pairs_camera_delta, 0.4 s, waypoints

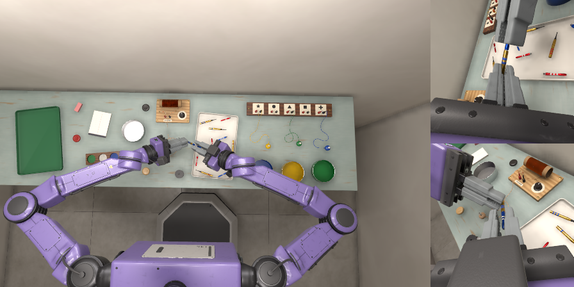R -68 10 1035, -77 -33 54, 53 -81 26, 12. L -119 -4 1057, 80 -30 52, 0 86 51, 6. Base. Camera 1169, 1 -13 -99

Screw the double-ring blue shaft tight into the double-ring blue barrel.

R: position x=+1 y=+0 z=-1 rotation rx=+45.7 ry=+19.8 rz=-32.4 | L: position x=+0 y=+0 z=+0 grip=-5 | base forward=+0 left=+0 turn_left=+0.0
